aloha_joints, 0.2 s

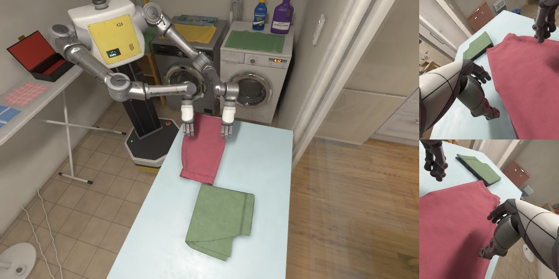R joints 75 -1 -80 59 -141 93 -67, 601 139 84, 1 -2 -100, 81 -59 2, 77, tips 11 4 134, 25 98 136, 6 97 135, -12 98 131. L joints 34 33 -20 80 55 -66 -23, 728 291 85, 1 -1 -100, -74 67 -2, 77, tips 11 -4 134, 24 -98 136, 6 -98 135, -12 -98 131. Torso joints 804. Base. Camera 1319 -180 986, -52 32 -80, 56 83 -4
[0.587, 0.573, -0.346, 1.388, 0.967, -1.151, -0.401, 0.75, 0.011, -0.004, 0.134, 0.024, -0.098, 0.136, 0.006, -0.098, 0.135, -0.012, -0.098, 0.131, 1.309, -0.015, -1.394, 1.021, -2.454, 1.622, -1.169, 0.74, 0.011, 0.004, 0.134, 0.025, 0.098, 0.136, 0.006, 0.097, 0.135, -0.012, 0.098, 0.131, 0.804, 0.000, 0.000, 0.000]

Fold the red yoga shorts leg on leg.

[0.588, 0.571, -0.348, 1.388, 0.964, -1.150, -0.399, 0.75, 0.011, -0.004, 0.134, 0.024, -0.098, 0.136, 0.006, -0.098, 0.135, -0.012, -0.098, 0.131, 1.308, -0.012, -1.394, 1.023, -2.454, 1.620, -1.170, 0.75, 0.011, 0.004, 0.134, 0.025, 0.098, 0.136, 0.006, 0.097, 0.136, -0.012, 0.098, 0.131, 0.804, -0.019, 0.043, -0.091]
